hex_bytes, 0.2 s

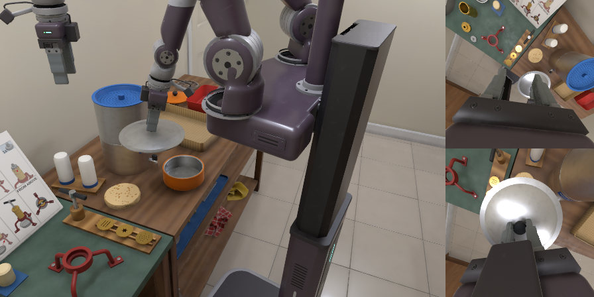R -197 513 915, -23 97 -4, -19 -1 98, 27. L -360 307 777, 0 100 0, -11 0 99, 56. Base. Camera 1579, 2 54 84, 100 -3 0

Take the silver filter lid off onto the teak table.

7236F79FB8407F775FC6A800800800800800800677800800800
